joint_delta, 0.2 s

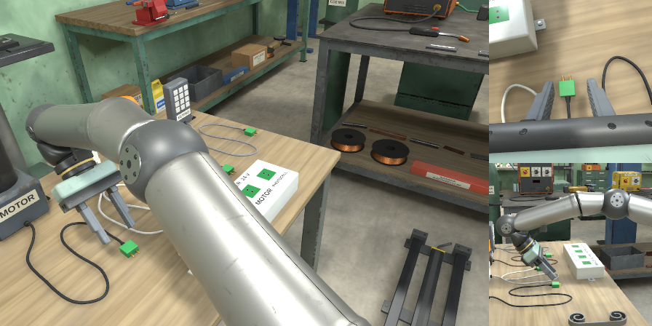R joints 25 70 26 41 -25 113 0, 588 -182 57, -64 9 -76, 13 99 1, 43. Torso joints 497. Base. Camera 121 100 535, 45 -69 -56, -85 -53 -2

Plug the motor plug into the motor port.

R503499500506500496499489
